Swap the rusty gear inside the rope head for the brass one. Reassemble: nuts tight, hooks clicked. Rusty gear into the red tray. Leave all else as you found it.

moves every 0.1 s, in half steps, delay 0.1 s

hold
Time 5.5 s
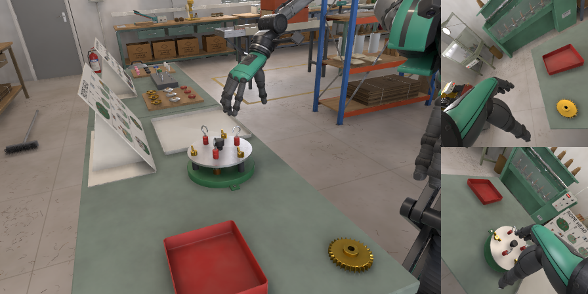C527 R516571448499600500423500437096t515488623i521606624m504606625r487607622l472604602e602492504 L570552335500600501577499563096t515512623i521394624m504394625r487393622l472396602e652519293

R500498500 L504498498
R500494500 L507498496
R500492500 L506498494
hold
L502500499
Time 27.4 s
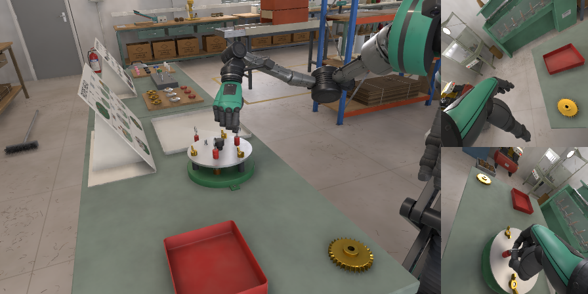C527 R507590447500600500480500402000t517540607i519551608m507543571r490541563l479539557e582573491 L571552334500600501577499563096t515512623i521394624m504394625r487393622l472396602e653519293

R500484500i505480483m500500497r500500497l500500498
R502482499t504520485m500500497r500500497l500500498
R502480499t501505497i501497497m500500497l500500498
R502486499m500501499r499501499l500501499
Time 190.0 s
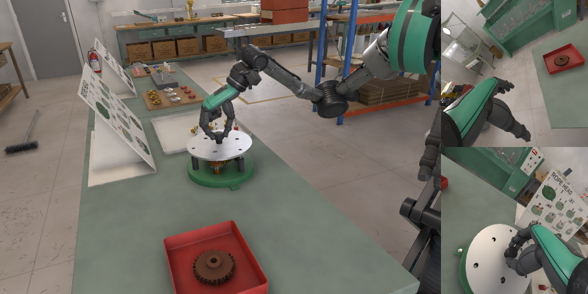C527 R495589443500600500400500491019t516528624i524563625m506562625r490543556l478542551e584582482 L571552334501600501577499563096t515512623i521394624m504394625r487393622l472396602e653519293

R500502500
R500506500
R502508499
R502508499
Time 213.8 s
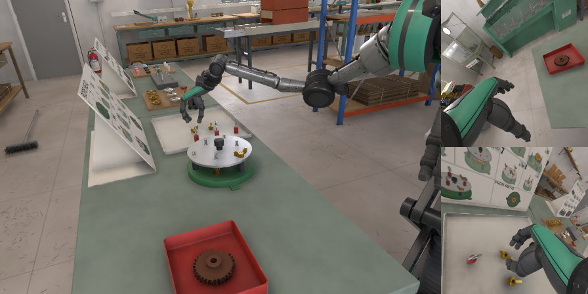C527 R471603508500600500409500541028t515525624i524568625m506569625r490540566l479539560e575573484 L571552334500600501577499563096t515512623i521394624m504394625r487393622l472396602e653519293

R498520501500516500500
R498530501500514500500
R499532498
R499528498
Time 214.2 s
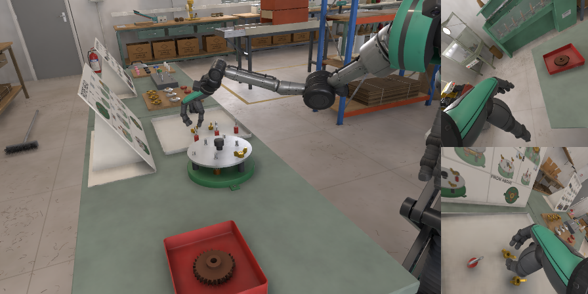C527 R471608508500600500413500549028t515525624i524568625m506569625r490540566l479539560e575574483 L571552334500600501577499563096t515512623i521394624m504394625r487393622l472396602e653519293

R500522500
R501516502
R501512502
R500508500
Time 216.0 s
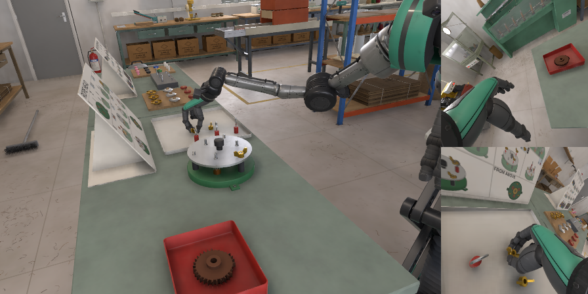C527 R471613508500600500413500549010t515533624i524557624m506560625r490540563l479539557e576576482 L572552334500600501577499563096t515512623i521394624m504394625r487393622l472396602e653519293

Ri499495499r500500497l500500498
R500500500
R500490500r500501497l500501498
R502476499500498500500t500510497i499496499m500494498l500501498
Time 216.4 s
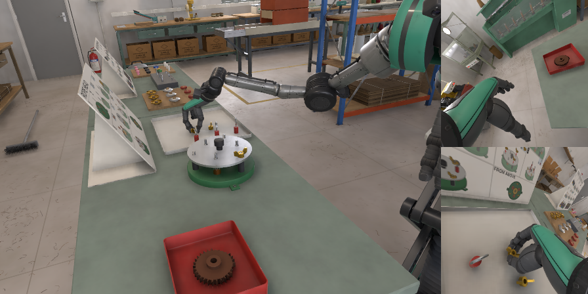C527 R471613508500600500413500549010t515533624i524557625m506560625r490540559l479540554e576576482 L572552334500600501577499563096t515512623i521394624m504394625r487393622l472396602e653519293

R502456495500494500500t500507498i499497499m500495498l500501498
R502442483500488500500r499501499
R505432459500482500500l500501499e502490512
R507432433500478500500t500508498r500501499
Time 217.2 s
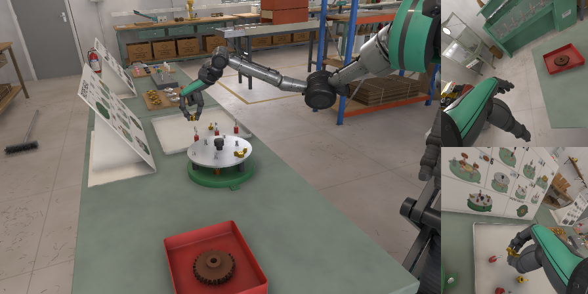C527 R473594491500600501405500532010t515533624i523557625m506560625r490543556l478542551e576575483 L572552334500600501577499563096t515512623i521394624m504394625r487393622l472396602e653519293

R512482391498482501500m500493497
R512486391498482501500
R511488390499482498500
R509490391499482498500
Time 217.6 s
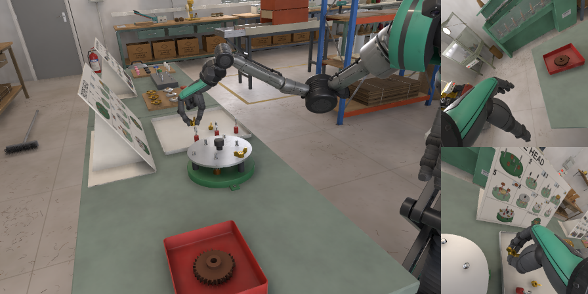C527 R475589466499600500402499518009t515534624i524556625m506559625r490543556l478542551e574577479 L571552334501600501577499563096t515512623i521394624m504394625r487393622l472396602e653519293

R510492392499480498500
R511494394498478501500
R509492407498474501500
R507490425498472501500
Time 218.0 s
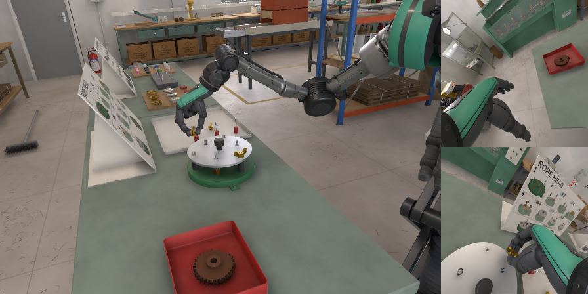C527 R477588444500600500400500504009t515534624i524556625m506559625r490543556l478542551e571577474 L571552334500600501577499563096t515512623i521394624m504394625r487393622l472396602e653519293

R500500462499480498500
R495512491
R494514506
R496508505498500501500
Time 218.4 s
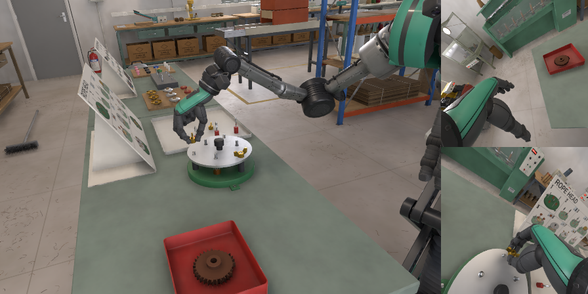C527 R477588437500600501400500492009t515534624i524556625m506559625r490543556l478542551e570577473 L571552334500600501577499563096t515512623i521394624m504394625r487393622l472396602e653519293

hold
hold
hold
R500502500
R502506499501500502500
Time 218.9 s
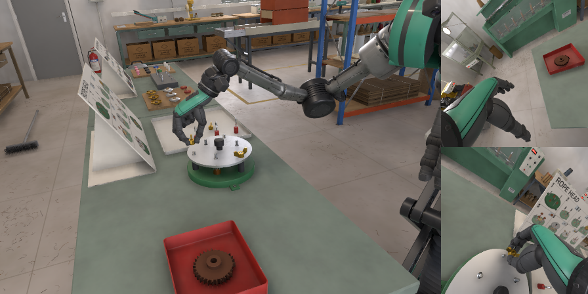C527 R477590437500600500400500492009t515534624i524556625m506559625r490543556l478542551e570577473 L571552334500600501577499563096t515512623i521394624m504394625r487393622l472396602e653519293

R503510496
R504510495501500502500
R504512495501500502500
R503512496
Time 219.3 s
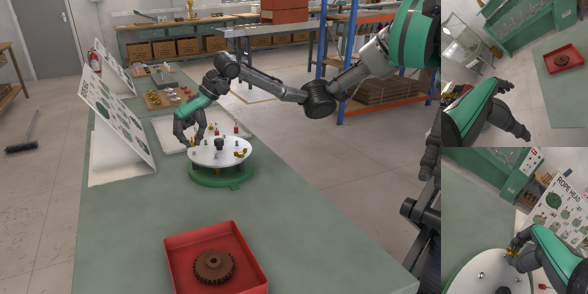C527 R477592437499600500400499492009t515534624i524556625m506559625r490543556l478542551e571579473 L571552334500600501577499563096t515512623i521394624m504394625r487393622l472396602e653519293

R502510495501500502500t500512497i499496499m500492497
R501508497
R502506499
R500506500
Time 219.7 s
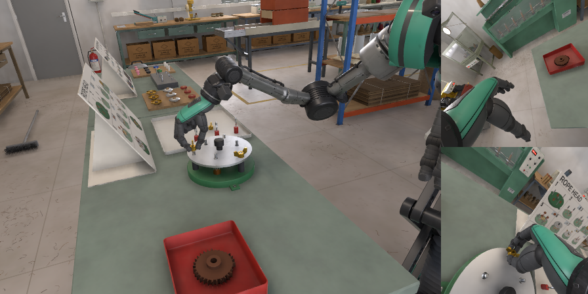C527 R477594436498600501400498492010t515534624i523557625m506559625r490543556l478542551e572579473 L571552334500600501577499563096t515512623i521394624m504394625r487393622l472396602e653519293

R500506500
hold
R501504502
R500506500
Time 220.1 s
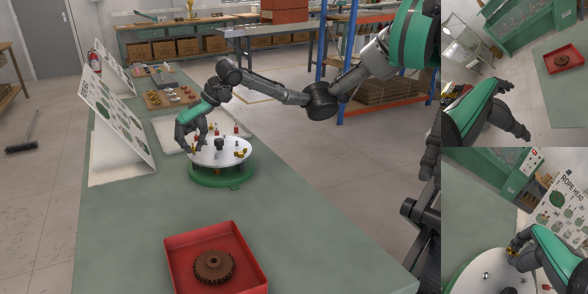C527 R477595436498600501400498492010t515534624i523557625m506559625r490543556l478542551e573580473 L572552334500600501577499563096t515512623i521394624m504394625r487393622l472396602e653519293

R500508500t500510497i500497499m500493497
Rt500504499i500499500m500497499
Rt500500499i500501500m500501500
Rt500499500i500502500m500502500
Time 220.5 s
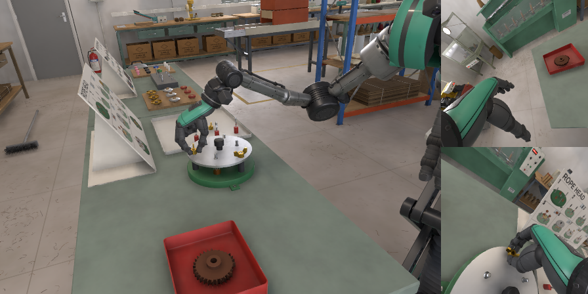C527 R477596436498600501400498492010t515533624i524557625m506559625r490543556l478542551e573580472 L572552334500600501577499563096t515512623i521394624m504394625r487393622l472396602e653519293

Rt500499500i500502500m500502500
Rt500499500i500503500m500503500
Rt500497500i500505500m500505500
Rt500493500i500509500m500506500r500499502l500500503
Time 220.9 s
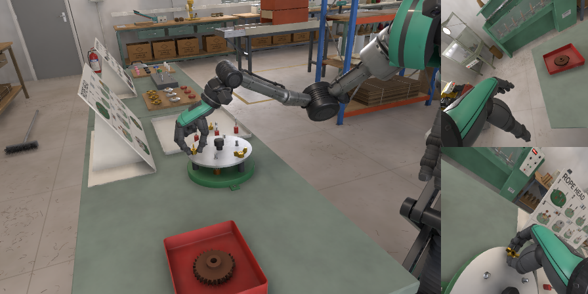C527 R477596436498600501400498492016t515530624i524560625m506562625r490543556l478542551e573580472 L571552334500600501577499563096t515512623i521394624m504394625r487393622l472396602e653519293

Rt500494500i500507500r500498506l501498505
Rt500498500r500498504l501497504
Rr500498506l501498504
Rr500499505l500500503
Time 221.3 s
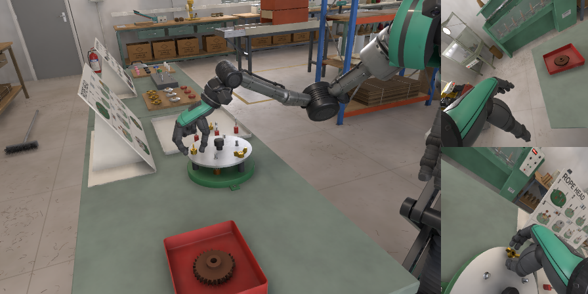C527 R477596436498600501400498492028t515524624i524567625m506568625r490541560l479540555e573580472 L571552334500600501577499563096t515512623i521394624m504394625r487393622l472396602e653519293

Rl500500503
Rr500500502
Rr500500501
Rt500499500i500502500m500502500
R499496498499500510500t500496500i500505500m500505500
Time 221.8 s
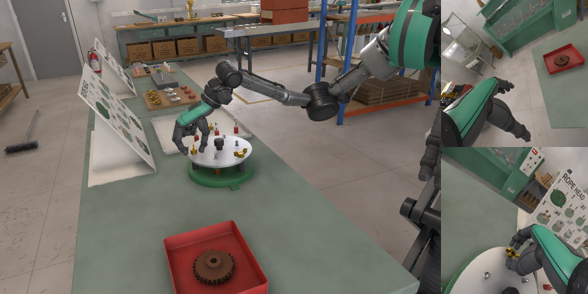C527 R477596436498600501400498492027t515525624i524568625m506568626r490540566l479539559e573580472 L571552334500600501577499563096t515512623i521394624m504394625r487393622l472396602e653519293

R497492495495500521500t500499500i500501500m500501500l500500501
R495490487496500530500t500494500i500505500m500505500
R492488481497500536500t500499500i500501500m500501500
R480488476498500526500t500494500i500506500m500506500
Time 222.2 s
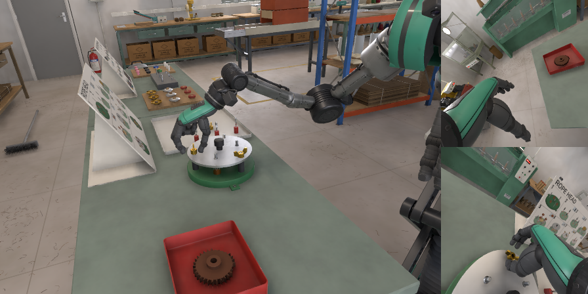C527 R476595435486599499401486493033t515523624i524571625m506571626r490540566l478539560e577583473 L571552334500600501577499563096t515512623i521394624m504394625r487393622l472396602e653519293

R466490475499500512500t500493500i500506500m500506500e483494489
R454494486i500506500
R454500502
R462500523t501502500
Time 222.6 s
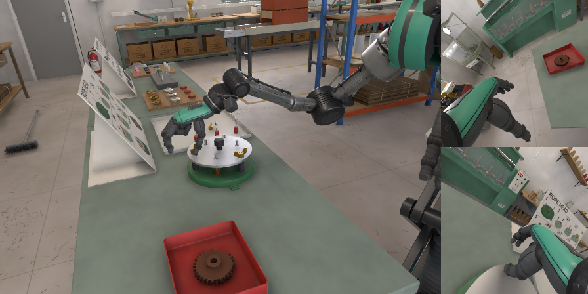C527 R468593431475597498404475493052t514511625i524579625m506579626r490540566l478539560e574582471 L572552334500600501577499563096t515512623i521394624m504394625r487393622l472396602e653519293

R475498538t501504500
R495498546499500503500
R511500546t498504500
R531502536t496503499
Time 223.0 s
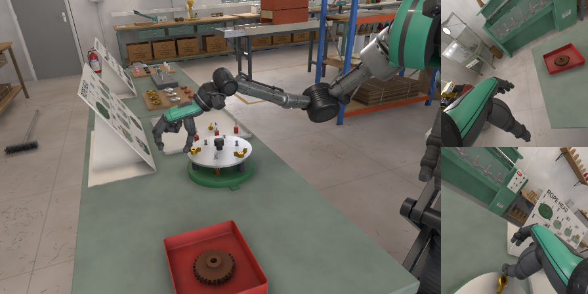C527 R465593437474597498404474493050t519514625i524579625m506579626r490540566l478539560e575581473 L571552334500600501577499563096t515512623i521394624m504394625r487393622l472396602e653519293

R542502523t494501499
R546504500t495497500
R542502482t496494500
R530502463t498493501
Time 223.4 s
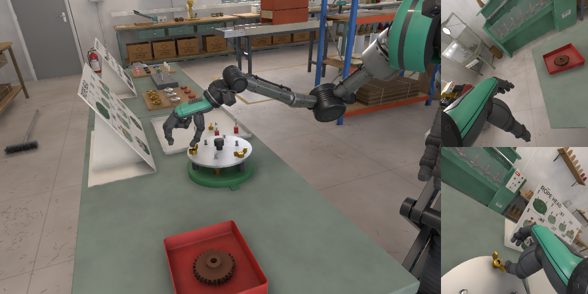C527 R472593441473596498404473493044t513520624i524579625m506579626r490540566l478539560e581584476 L571552334501600501577499563096t515512623i521394624m504394625r487393622l472396602e653519293

R515502456t500493501
R492500456t502495501
R475500461t504497500
R461498478t505500500
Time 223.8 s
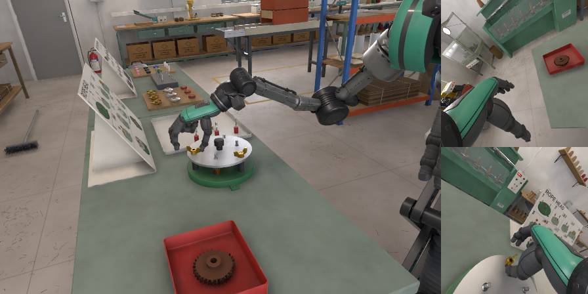C527 R474593433474597498404474493053t510511624i524579625m506579626r490540566l478539560e578584472 L572552334500600501577499563096t515512623i521394624m504394625r487393622l472396602e653519293

R456500494t506502500
R458500516t505505500
R467500532t503507500
R484498543t501507500
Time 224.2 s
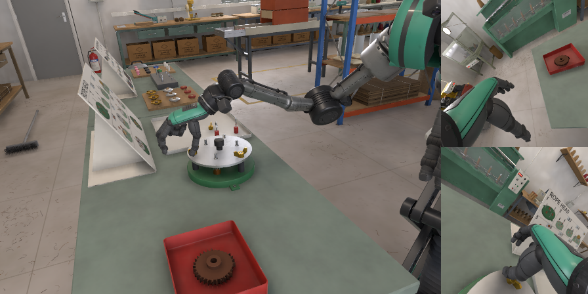C527 R466593432474597498404474493055t517509624i524579625m506579626r490540566l478539560e573581471 L572552334500600501577499563096t515512623i521394624m504394625r487393622l472396602e653519293

R502498546t499507500
R522498540t497505500
R535500531t494504500
R545504512t493500500
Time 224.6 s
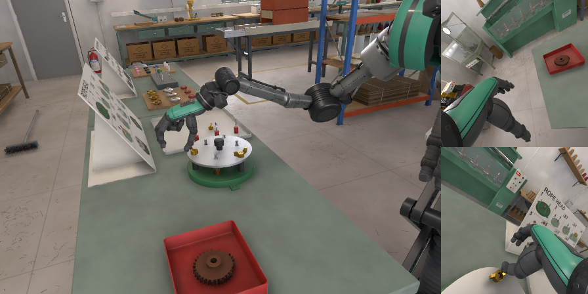C527 R466593439474596498404474493046t521518624i524579625m506579626r490540566l478539560e576581474 L572552334500600501577499563096t515512623i521394624m504394625r487393622l472396602e653519293

R546504493t493496500
R538504473t496494500
R523502458t499492500
R502502453t501493500
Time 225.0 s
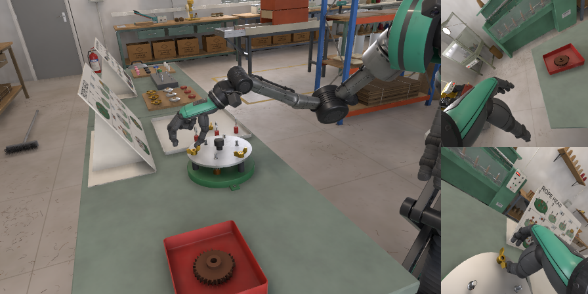C527 R474593438474596498404474493045t511519624i524579625m506579626r490540566l478539560e582585475 L571552334500600501577499563096t515512623i521394624m504394625r487393622l472396602e653519293

R485500456t503494500
R468500470t504497500
R458498486t505500501
R455498506t505502501
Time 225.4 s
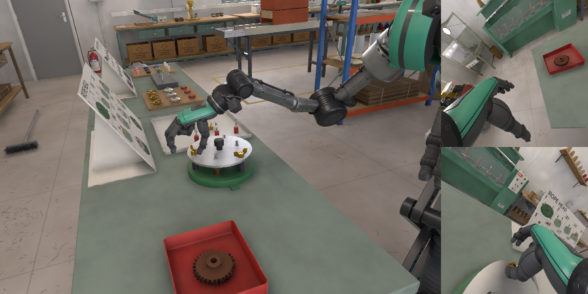C527 R472594431474597498404474493054t511510624i524579625m506579626r490540566l478539560e578584472 L572552334500600501577499563096t515512623i521394624m504394625r487393622l472396602e653519293

R462500523t504505500
R475500538t502507500
R493500547t500508500e505490527
R512500543t498507500e519498531
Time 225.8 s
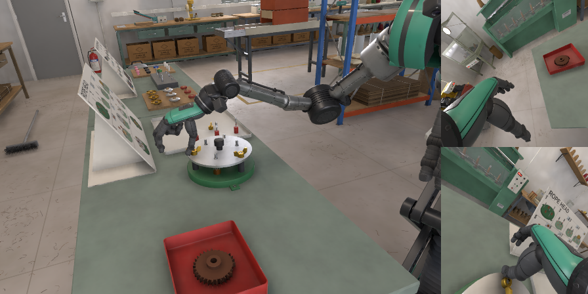C527 R464594435474597498404474493053t519511624i524579625m506579626r490540566l478539560e574581472 L571552334500600501577499563096t515512623i521394624m504394625r487393622l472396602e653519293

R529498537t496505500
R541502521t494502500
R546504505t493498500
R542504482t495495500
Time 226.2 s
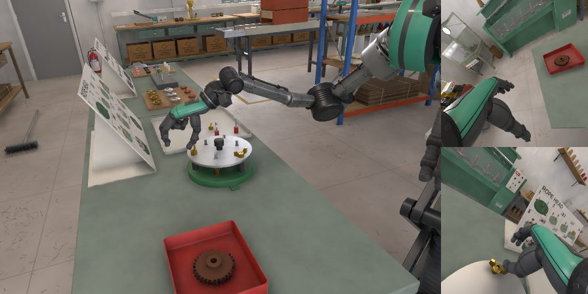C527 R470593441473596498404473493043t517521624i524579625m506579626r490540566l478539560e580583477 L571552334500600501577499563096t515512623i521394624m504394625r487393622l472396602e653519293

R534502466t497493500
R515502456t499492500
R494500455t501493500
R476500463t503495500
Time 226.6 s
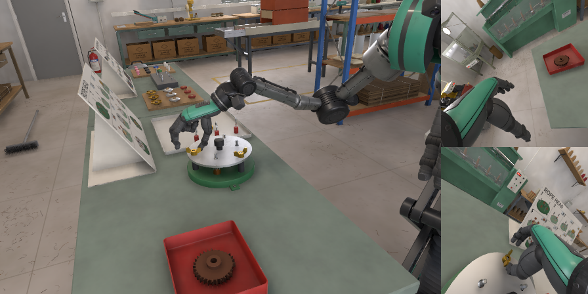C527 R475594435474596498404474493049t510515624i524579625m506579626r490540566l478539560e580585474 L572552334500600501577499563096t515512623i521394624m504394625r487393622l472396602e653519293

R462498475t505498501
R456500494t506501501
R458500514t506504501
R467500532t504507500
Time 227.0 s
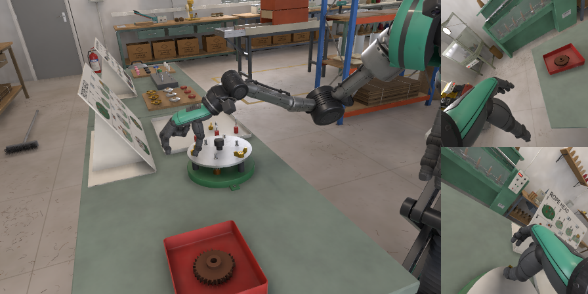C527 R469594431474597498404474493057t514507624i524579625m506579626r490540566l478539560e575583471 L572552334500600501577499563096t515512623i521394624m504394625r487393622l472396602e653519293

R483498544t501508500
R502498546t498508500
R520498541
R536500528t494504499
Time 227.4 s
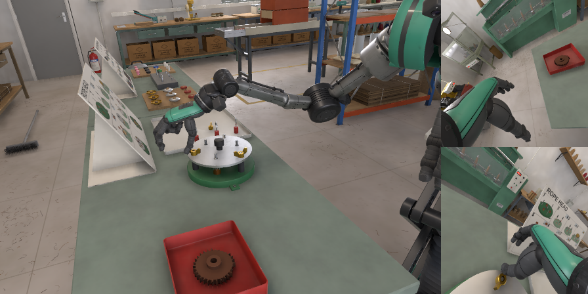C527 R465594438474596498404474493048t521516625i524579625m506579626r490540566l478539560e576581474 L571552334500600501577499563096t515512623i521394624m504394625r487393622l472396602e653519293

R546504514t493500499
R545504491t494496500
R538504473t497493500
R524502460t499492501
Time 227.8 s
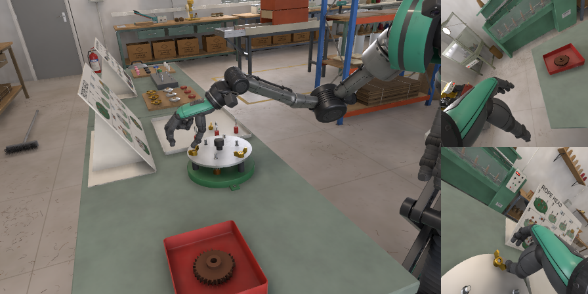C527 R473594440473596498404473493043t513521624i524579625m506579626r490540566l478539560e582584476 L571552334501600501577499563096t515512623i521394624m504394625r487393622l472396602e653519293

R505502454t501493500
R487500459t503494501
R474502469t504497500
R468500483t505500501
